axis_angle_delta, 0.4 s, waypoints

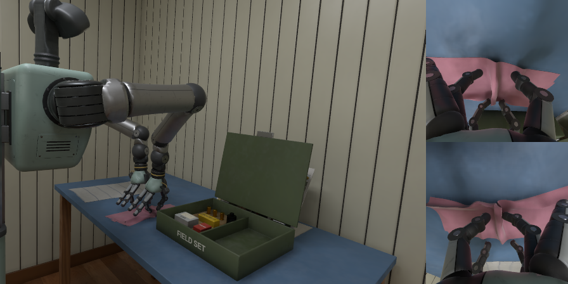R 476 39 836, 2 12 -99, -100 4 -1, 20, tips 0 -21 144, 23 99 132, 0 17 146, -23 101 131. L 478 141 836, 1 -13 -99, 100 -2 1, 51, tips 0 35 145, 23 -103 129, 0 -34 147, -23 -102 130. Base. Camera -175 -929 1266, 71 70 -11, 70 -71 7

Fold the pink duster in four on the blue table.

right position: -1.3 -1.5 3.2; rotation: -0.16 0.04 -0.99 10.9; gripper: 4.0; thumb: 0.0 -0.8 0.1; index: 0.0 0.3 -0.3; middle: 0.0 1.1 0.1; ring: 0.0 0.2 -0.2
left position: 1.1 0.1 3.2; rotation: 0.15 -0.03 -0.99 10.8; gripper: 1.8; thumb: 0.0 -1.1 -0.2; index: 0.0 0.1 0.1; middle: 0.0 1.5 -0.4; ring: 0.0 0.1 0.1
base: 0.0 0.0 0.0
